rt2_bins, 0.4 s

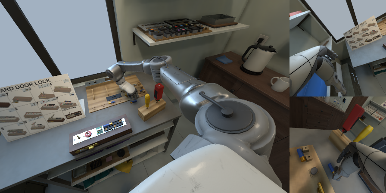R 620 -344 53, 2 -7 -100, -95 -32 0, 6, tips 17 35 122, 19 66 124, 6 47 80, -11 43 72. L 405 514 466, 0 0 -100, -100 0 0, 104, tips 9 10 133, 25 -112 135, 7 -113 135, -11 -113 131. Base. Head -39 46. Camera 118 -49 662, 54 -44 -72, -63 -78 0

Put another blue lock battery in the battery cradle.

0 128 128 130 135 130 75 241 128 128 128 128 128 128 129 128 128 128 128 128 128 128 128 128 128 128 0 128 128 128 128 128 128 128 128 128 128 128 128 128 128 128 128 128
